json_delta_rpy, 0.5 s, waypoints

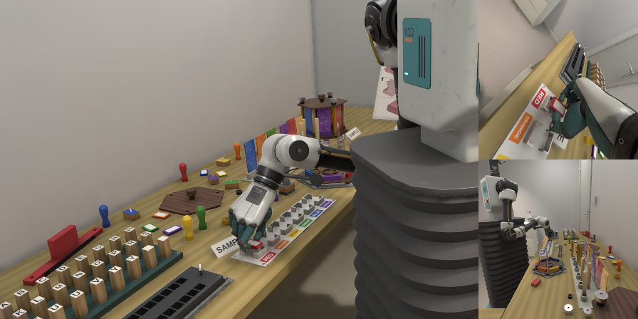R 346 -207 22, 19 -18 -97, 68 73 0, 11, tips 17 28 107, 18 65 107, 6 44 68, -10 42 60, -21 41 55. Base. Camera 495 740 546, -14 -94 -32, -98 18 -10

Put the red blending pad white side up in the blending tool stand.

{"arm": {"position": {"x": -1.0, "y": 0.2, "z": -16.9}, "rotation": {"roll": 0.1, "pitch": 0.0, "yaw": 0.4}, "grip": 0.09, "thumb": {"thumb_x": -0.3, "thumb_y": 1.0, "thumb_z": -0.8}, "index": {"index_x": 0.4, "index_y": -2.5, "index_z": -1.0}, "middle": {"middle_x": 0.0, "middle_y": 0.0, "middle_z": 0.1}, "little": {"little_x": 0.7, "little_y": -0.7, "little_z": -0.1}}, "base": {"forward": 0.1, "left": 0.0, "turn_left": 0.0}}
